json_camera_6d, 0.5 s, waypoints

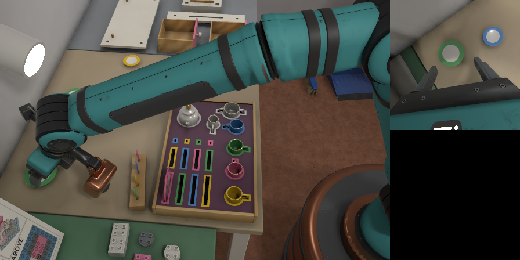R -327 80 818, -41 42 81, 42 -70 58, 88. Camera 731, 0 -64 -77
{"arm": {"position": [-0.327, 0.080, 0.818], "rotation": [-0.805, -0.582, -0.112, 0.424, -0.698, 0.577], "gripper": 0.088}}

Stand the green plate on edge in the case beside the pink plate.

{"arm": {"position": [-0.364, 0.081, 0.833], "rotation": [-0.800, -0.589, -0.115, 0.428, -0.694, 0.579], "gripper": 0.088}}
